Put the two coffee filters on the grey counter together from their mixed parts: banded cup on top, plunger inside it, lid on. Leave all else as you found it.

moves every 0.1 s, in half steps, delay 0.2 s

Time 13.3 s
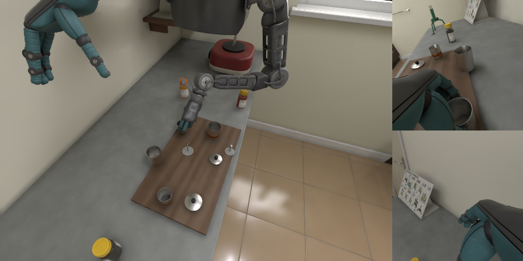C549 R439548323509589456400507493096t515488623i521606624m504606625r487607622e416524423 L482659394469595505517501599043t515483624i524425626m506425625r490457556e589622442

Lt500498500i500501500m500501500
Lt500502500i500498500m500498500
Lt500503500i500496500m500496500
Lt500506500i500493500m500493500r500500501
Lt500510500i500489500m500489500r500502505
Lt500508500i500492500m500492500r500501505
Lr500501505
Lr500501505
Lr500501505
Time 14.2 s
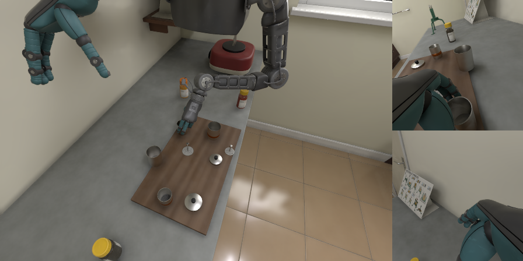C549 R439548323509589456400507493096t515488623i521606624m504606625r487607622e416524424 L482659394469595505517500599064t515492624i524413626m506413626r490459560e589622442

L500492500
L500470500
L499450496e494500484
L492440483500498500500e486500475
L485440466e471502469
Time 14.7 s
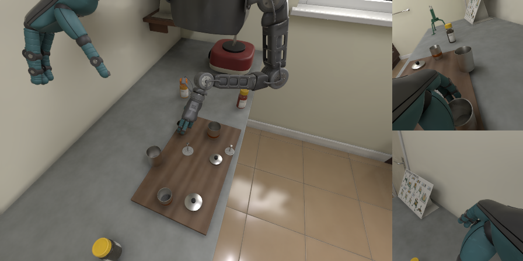C549 R439548323509589456400507493096t515488623i521606624m504606625r487607622e416524423 L482656394469595505517501599066t515494624i524413626m506413625r490459566e589622442

L471450442501496502500e455504462
L463464419501494502500e443502452
L455476408499494502500e438498449
L454484406499494504500e438492449
L454494406499494504500e439488451
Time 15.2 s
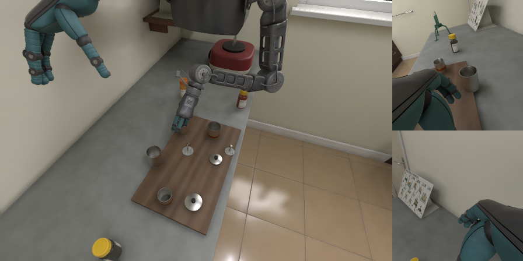C549 R439548323509589456400507493096t515488623i521606624m504606625r487607622e416524423 L476643383468595505514500599066t515494624i524413626m506413625r490459566e580622432

L455502410499494502500e444482449
L456508421499496502500e460474437
L462512435499496502500e477468433
L474520453e488472449
L481520472e489484474
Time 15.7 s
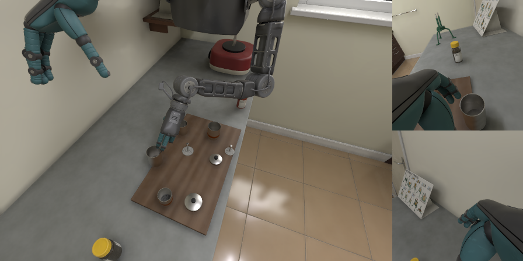C549 R439548323509589455400507493096t515488623i521606624m504606625r487607622e416524423 L464642359466594503510500600066t515494624i524413626m506413625r490459566e565618418

L491514489
hold
hold
hold
L495514503t500503500i500497500m500496500
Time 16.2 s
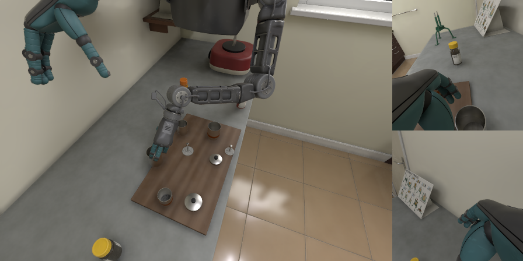C549 R439548323509589456400507493096t515488623i521606624m504606625r487607622e416524424 L460645352465594502508500600066t515494624i524413626m506413625r490459566e562614411

L489530501
L487540502t500503500m500497500
L487538502501500502500
L489530503
L491522502
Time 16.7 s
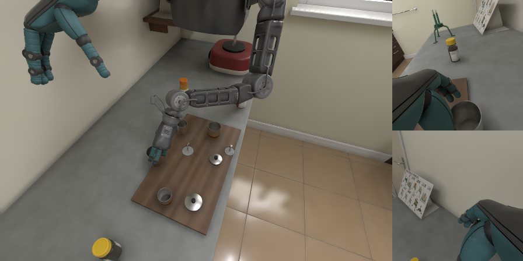C549 R439548323509589456400507493096t515488623i521606624m504606625r487607622e416524424 L458651352465594503508500600072t515497624i524410626m506409625r490459566e561615412

L494512500
L498506499
hold
hold
hold
Lt500494500i500505500m500506500
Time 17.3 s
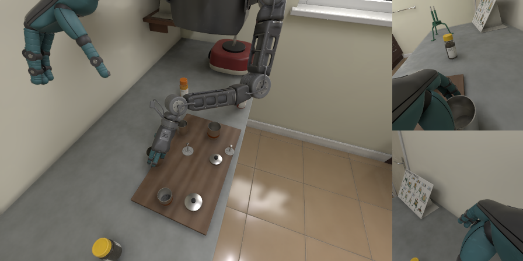C549 R439548323509589456400507493096t515488623i521606624m504606625r487607622e416524424 L456656352464593503508500600072t515497624i524410626m506409625r490459566e559615413

Lt500488500i500511500m500512500
Li500511500m500512500
Lt500499500i499500500m500501500
Lt500496500i499500500m500501500r500500499
Lt501489499i499503500m500504499r500500497
L500496500t501483498i500508499m500508498
L502482499t501486498m500508498r500500497
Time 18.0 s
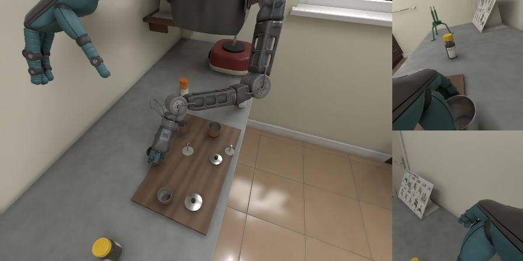C549 R439548323509589456400507493096t515488623i521606624m504606625r487607622e416524424 L456656352464593503508500600057t515489625i523417626m506417626r490459566e559615413

L507470496500496500500t500484498i500509499m500510498r500500497
L522476490500490500500i499509499
L535494487500486500500r500500497
L537510486500490500500t501484498e523502500
L529516487r500499497e521500498
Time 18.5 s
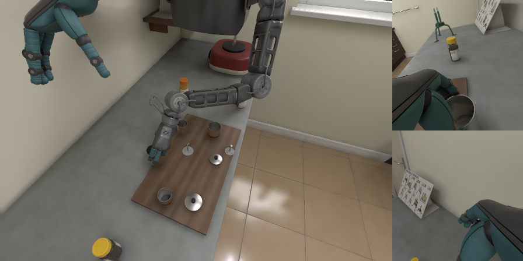C549 R439548323509589456400507493096t515488623i521606624m504606625r487607622e416524424 L458651351464593502505500600052t515486624i524420625m506419625r490459561e560615413

L515510492500498500500e513500499
hold
Lr500499498
hold
hold
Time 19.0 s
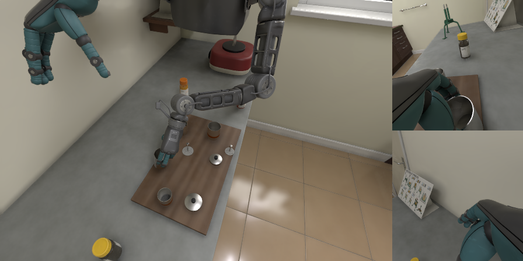C549 R439548323509589456400507493096t515488623i521606624m504606625r487607622e416524424 L464654349464593500500500600052t515487624i524420625m506420625r490458557e564616413

hold
L498502499
L498506501
L498510501499500498500
L497512503
L499512502
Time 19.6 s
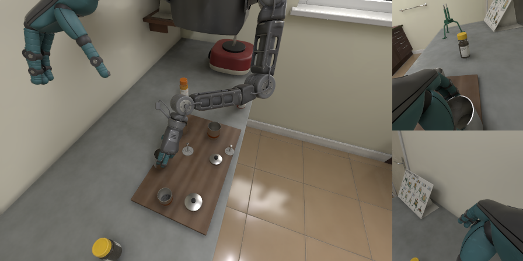C549 R439548323509589456400507493096t515488623i521606624m504606625r487607622e416524424 L464654349464593500500500600052t515487624i524420625m506420625r490457556e564616414

L502500501500500500500
L504496499
hold
hold
hold
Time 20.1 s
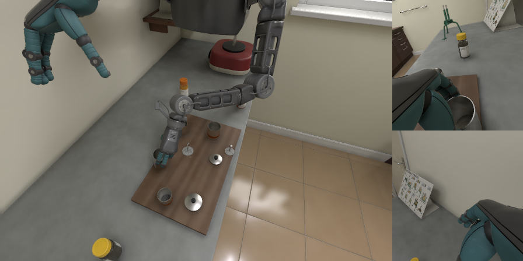C549 R439548323509589456400507493096t515488623i521606624m504606625r487607622e416524424 L463654349465594499500501600052t516487624i524420625m506420625r490457556e563616414

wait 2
L498502501500500494500
L493504502497500489500
L489504503496500486500
L491504504496500486500
L493502502496500491500
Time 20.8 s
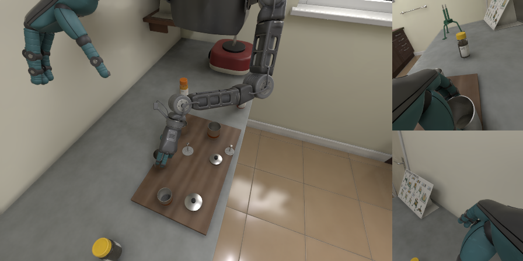C549 R439548323509589455400507493096t515488623i521606624m504606625r487607622e416524424 L463655349469595498500502600052t516487624i524420625m506420625r490457556e561615413

L498502501499500496500
hold
hold
Lt500487499i499506500m500506500
Lt500496500i500502500m500502500
